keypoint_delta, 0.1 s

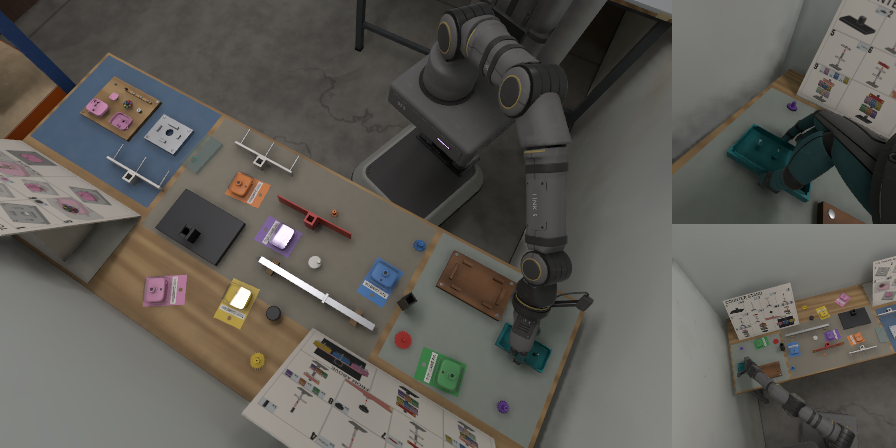R 373 827 5, 33 92 -22, -56 0 -83, 33, tips 13 6 105, 13 67 105, 6 37 56. Base. Camera 1640, -2 95 32, 100 2 0

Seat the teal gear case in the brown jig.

R500495500492501488508501512t501517498i501484497m500500499 B500500500
